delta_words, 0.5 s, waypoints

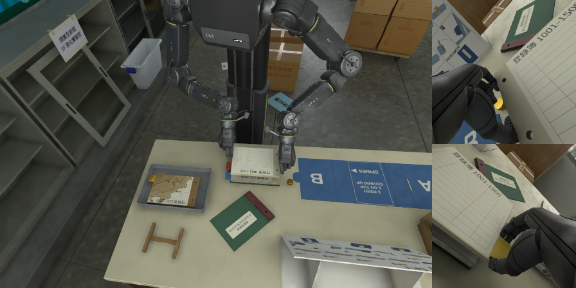R -10 871 692, 0 100 -1, -13 -1 -99, 31, tips 12 16 105, 18 60 105, 5 60 105, -9 36 47, -18 35 43. L 195 886 606, 1 100 -1, 12 1 99, 28, tips 12 -11 90, 13 -68 91, 5 -36 62, -8 -33 56, -18 -33 50. Base. Camera 1720, -6 76 64, 100 8 0

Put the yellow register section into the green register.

R right 4 down 7 near 1 tipright 1 close 15t508521495i501492498m500493498r500500500l501499501 L left 5 down 7 away 1 tipaway 0 open 1t508503499i501502500m500500500r500500500l500500500 B500500500
